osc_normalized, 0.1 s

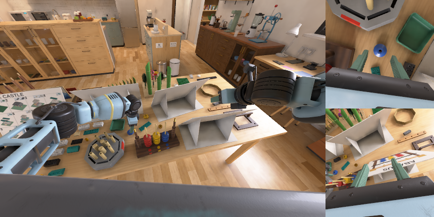R 485 -230 362, 67 10 -74, 14 -99 0, 60. L 523 240 68, -11 24 -96, 90 44 0, 60. Base. Head 3 45. Camera 112 4 671, 70 4 -71, 5 -100 0

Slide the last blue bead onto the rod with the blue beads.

[0.000, 0.000, 0.000, 0.000, 0.000, 0.000, -0.08, -0.005, 0.017, -0.093, -0.006, 0.003, 0.001, -0.08, 0.000, 0.000, 0.000, 0.000, 0.000]
